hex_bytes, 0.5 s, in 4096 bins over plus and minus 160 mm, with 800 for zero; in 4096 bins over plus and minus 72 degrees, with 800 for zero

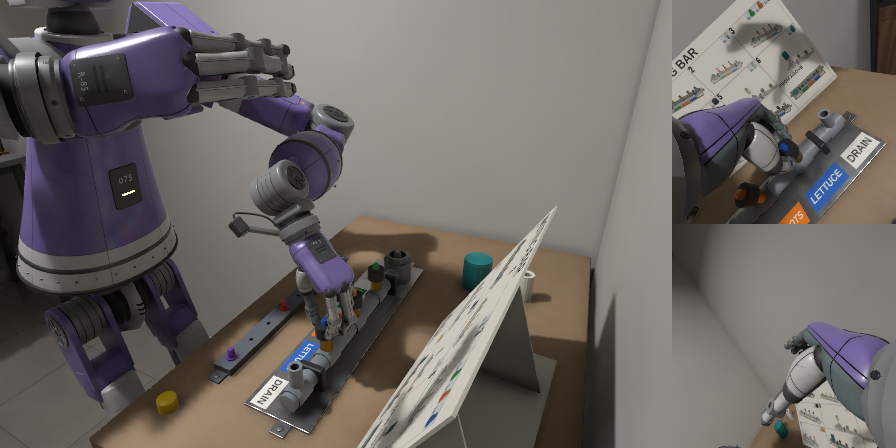R -101 40 425, 51 24 83, 85 -31 -43, 96, tips 15 -12 123, 21 106 124, 4 106 125, -13 107 122. L -35 415 535, 0 100 0, -69 0 72, 25, tips 15 -26 124, 24 -66 125, 6 -66 125, -10 -40 61. Base. Camera 1356, -2 42 91, 100 4 0

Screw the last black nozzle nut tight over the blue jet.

8008008008008008000008008008008008008008008008008008008008018048117F97FDD42E7C80C7BE7E77F581D7FD7FF81B7F38007F37C8800800800
